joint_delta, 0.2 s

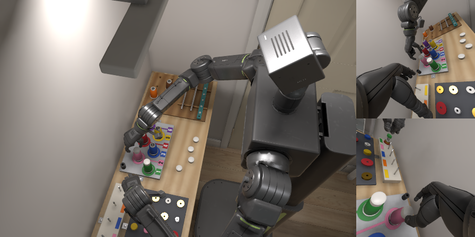R joints 51 26 -76 88 41 -50 26, 536 -11 122, 0 0 -100, 77 64 -1, 25, tips 13 13 104, 12 65 106, 5 37 62, -8 34 55, -18 33 49. L joints 17 47 -26 115 63 -69 -19, 451 188 196, 0 0 -100, -57 82 0, 81, tips 13 10 103, 18 -89 104, 3 -89 105, -11 -90 102, -24 -88 86. Torso joints 819. Base. Camera 236 504 1201, 12 -54 -83, -98 -21 0

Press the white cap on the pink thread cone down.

R513467501450516507480501t500500500i500501500m500500500r500500500l500500501 B500500500
